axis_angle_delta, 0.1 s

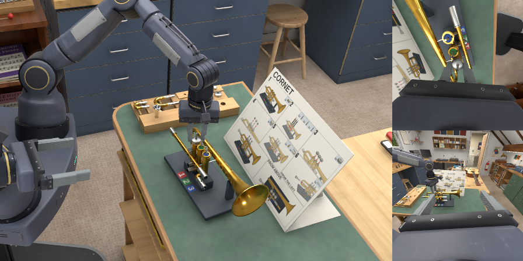R 292 -262 399, 86 48 -15, 50 -86 13, 110. L 530 113 157, -1 1 -100, -99 -13 0, 27. Base. Camera 541 -982 1130, -1 76 -65, 99 7 7

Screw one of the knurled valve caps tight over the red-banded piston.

right position: 0.0 0.0 0.0; rotation: 0.63 -0.76 -0.18 0.1
left position: 0.1 -0.3 0.0; rotation: -0.03 -0.01 -1.00 27.9; gripper: 1.8
base: 0.0 0.0 0.0
